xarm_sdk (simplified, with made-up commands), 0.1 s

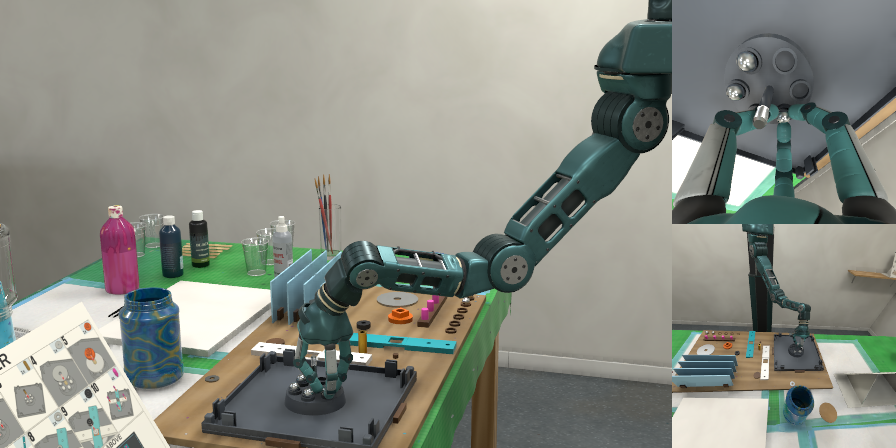R 554 315 65, 0 0 -100, -100 -3 0, 15, tips 0 -17 152, 13 8 153, -14 8 153. Base. Camera 5 1700 753, 34 -90 -25, -94 -35 -3
arm.set_servo_cartesian([554.0, 314.6, 65.1, 180.0, 0.0, -88.0])
arm.set_gripper_position(89)
arm.move_thumb(0.0, -16.8, 152.3)
arm.move_index(13.4, 7.7, 152.9)
arm.move_middle(-13.7, 7.9, 152.9)
base.move(0.0, 0.0, 0.0)

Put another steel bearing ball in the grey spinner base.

arm.set_servo_cartesian([554.1, 314.7, 72.1, 180.0, 0.0, -88.0])
arm.set_gripper_position(102)
arm.move_thumb(0.0, -18.2, 152.2)
arm.move_index(14.9, 8.7, 152.3)
arm.move_middle(-15.2, 8.9, 152.3)
